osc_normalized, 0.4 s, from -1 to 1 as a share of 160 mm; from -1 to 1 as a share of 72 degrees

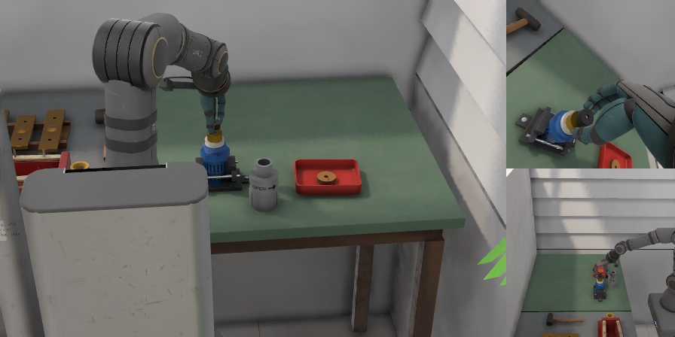R 458 -134 139, -1 1 -100, 97 -25 -1, 32, tips 13 17 104, 20 61 105, 5 61 105. Base. Camera -970 -88 935, 84 -7 -53, -9 -100 -1

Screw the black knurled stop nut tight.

[0.003, 0.003, -0.001, 0.001, -0.003, 0.548, 0.21, 0.000, 0.000, 0.000, 0.000, 0.000, 0.000, 0.000, 0.000, 0.000, 0.000, 0.000, 0.000]
